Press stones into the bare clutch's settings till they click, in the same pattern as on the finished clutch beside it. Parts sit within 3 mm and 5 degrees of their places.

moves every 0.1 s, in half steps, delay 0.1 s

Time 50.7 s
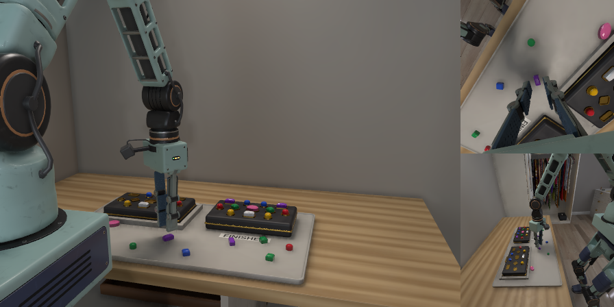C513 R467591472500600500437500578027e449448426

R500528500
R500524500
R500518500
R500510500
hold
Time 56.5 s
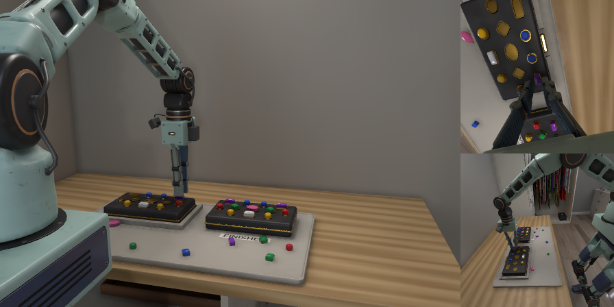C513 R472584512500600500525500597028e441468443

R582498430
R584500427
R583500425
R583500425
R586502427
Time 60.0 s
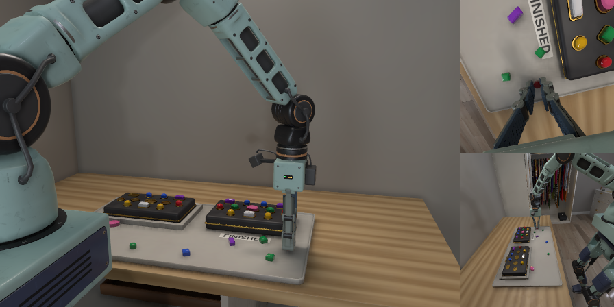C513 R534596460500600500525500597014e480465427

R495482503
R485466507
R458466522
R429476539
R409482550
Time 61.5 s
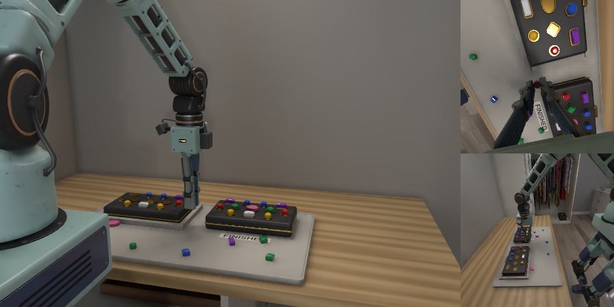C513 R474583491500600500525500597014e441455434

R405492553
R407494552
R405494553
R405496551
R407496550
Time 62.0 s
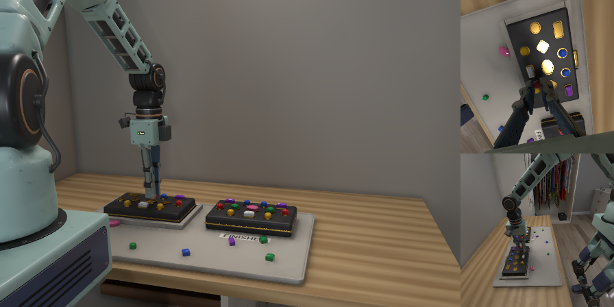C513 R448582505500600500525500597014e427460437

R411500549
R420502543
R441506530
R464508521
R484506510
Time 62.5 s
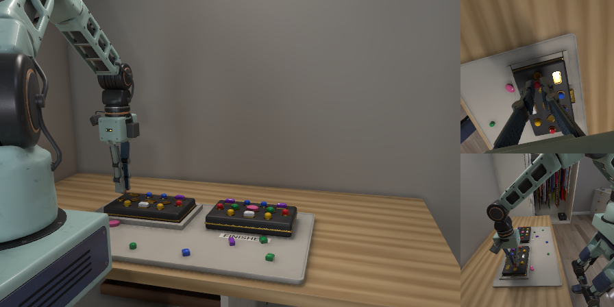C513 R429583514500600500525500597014e419467440

hold
hold
hold
R500510500
R498520500
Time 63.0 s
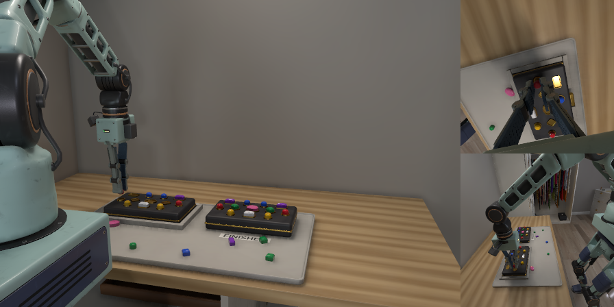C513 R429584514500600500525500597014e418467440

R499522502
R500518502
R500516500
R500518500
R500528500
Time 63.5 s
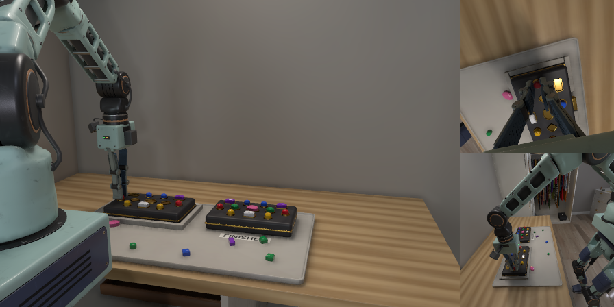C513 R428587515500600500525500597014e418469442

R500536500
R500536500
hold
hold
R500524500
R500512500
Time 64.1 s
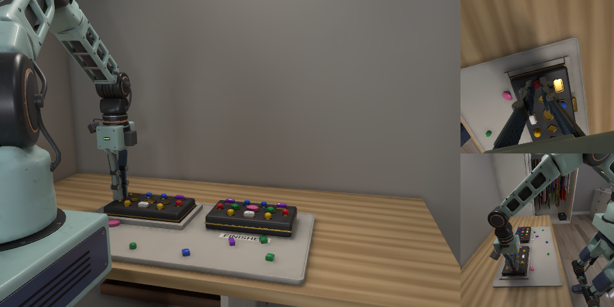C513 R428588515500600501525499597014e418470442

R500504500
R500498500
hold
R500496500
hold
hold
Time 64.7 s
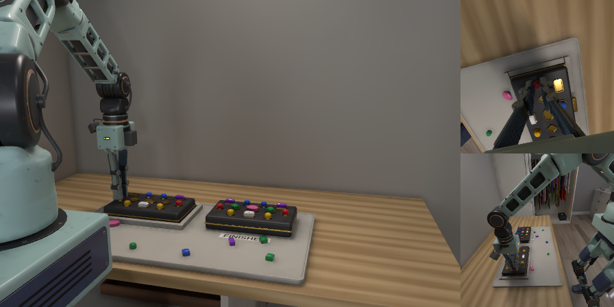C513 R428587515500600500525500597014e418469441

R500498498500500500510
hold
R500498500
hold
hold
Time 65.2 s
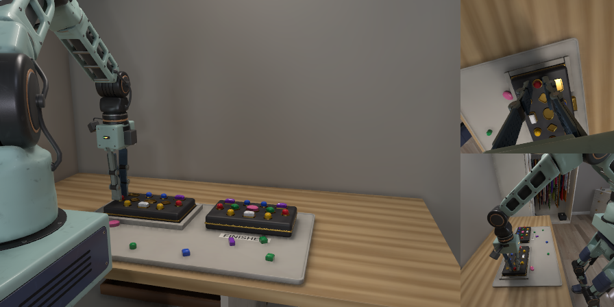C513 R428587515500600500525500597024e418469441

hold
R505486497
R514474489500500500506
R540478470500502500500
R565492452500504500500
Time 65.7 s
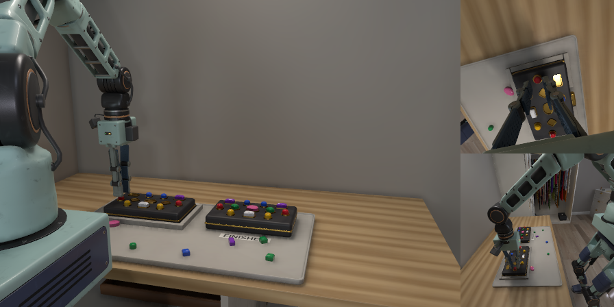C513 R432583512500600500525500597031e420465439

R581502442
R582504438498504500500
R586504437
R586504437500504500500
R586506437
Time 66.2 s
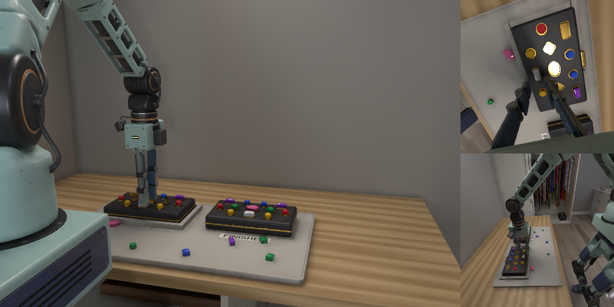C513 R455584496500600500528500596030e431456434

R582506438500504498500
R584508438498504499500
R585506439
R587506439500504500500
R585506439500504500500
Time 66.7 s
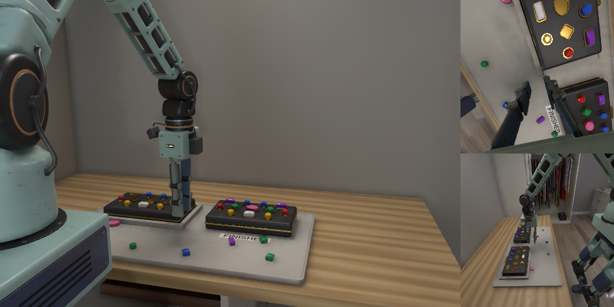C513 R478586480500600500531500595030e444451430

R582508438
R584508438498504499500
R585508439
R584508438500504500500
R584508438500504500500
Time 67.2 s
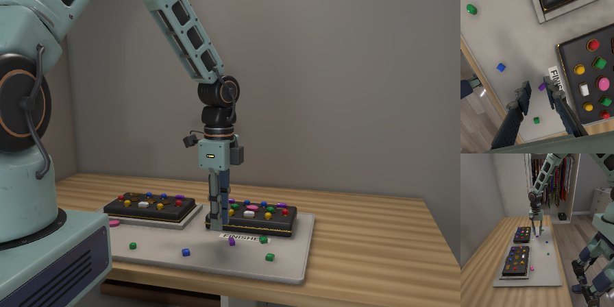C513 R501588463500600500534500594030e459450426

R584506438500504500500
R577506443
R570508449500504498500
R553508461
R533504476500504498500
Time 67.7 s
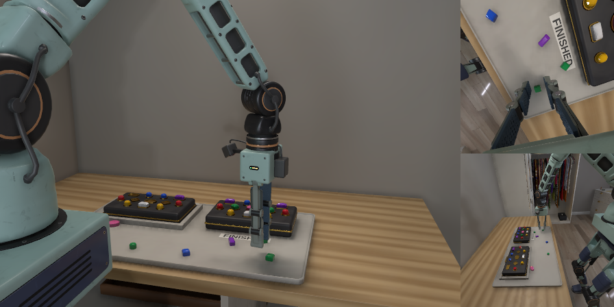C513 R521590449500600500537500593030e472452421

R518502488
hold
hold
hold
R498510500
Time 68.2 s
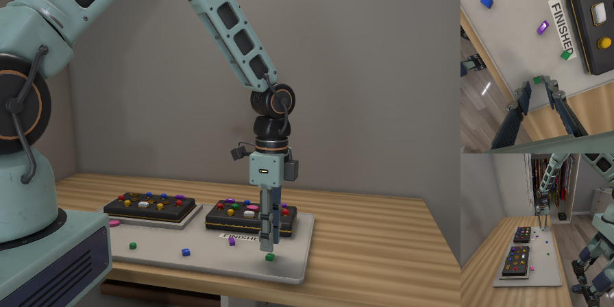C513 R523590448500600500539500592030e473452421

R498522500
R500526502
R500524502
R500518500
R498510500
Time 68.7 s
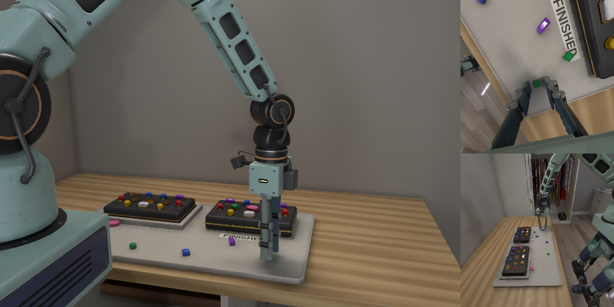C513 R523596448500600500539500592030e475456423

hold
R500500500
R500500500500500500470
hold
hold
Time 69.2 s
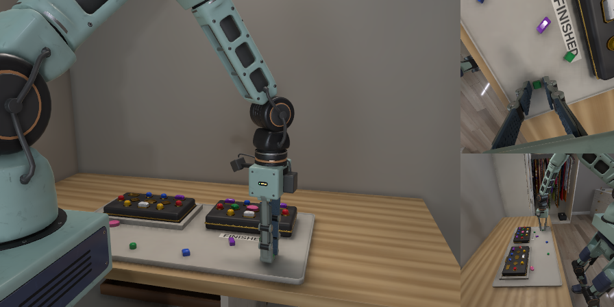C513 R523596448500600500539500592017e475456423

hold
hold
hold
hold
hold
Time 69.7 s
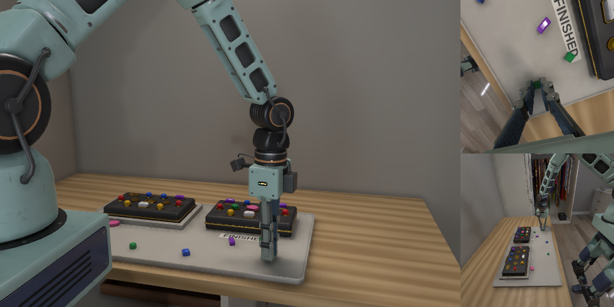C513 R523596448500600500539500592015e475456423

R495486505
R487472513500498500500
R461472538500486500500
R438482560498474500500
R423486575498470500500
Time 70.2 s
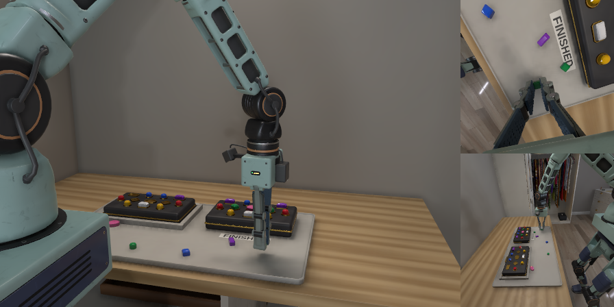C513 R515591455500600500529500596015e469453424

R419486578500470500500
R421486578500470502500
R421484578500470502500
R421486578500468500500
R419486578502468500500
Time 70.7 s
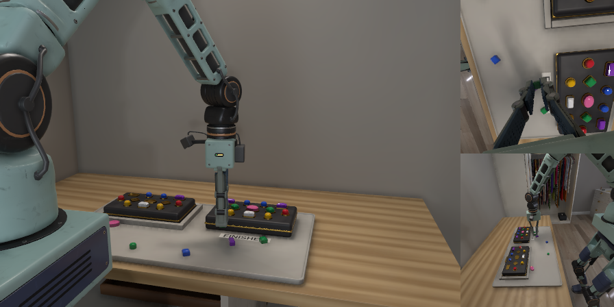C513 R493587476500600500501500600015e455453429

R421486578500470502500
R421486578500470502500
R421488578502470500500
R423488577502470500500
R426490572500470500500
